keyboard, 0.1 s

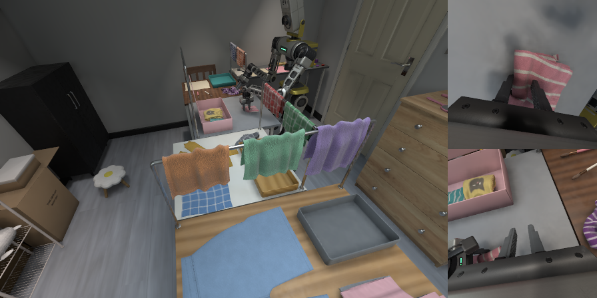R 80 654 1648, -63 77 -13, -20 0 98, 24. L 153 787 1497, 4 99 14, 94 -9 32, 37. Base. Camera 1583, -4 64 77, 100 6 0

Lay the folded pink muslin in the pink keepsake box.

L> d1 x1
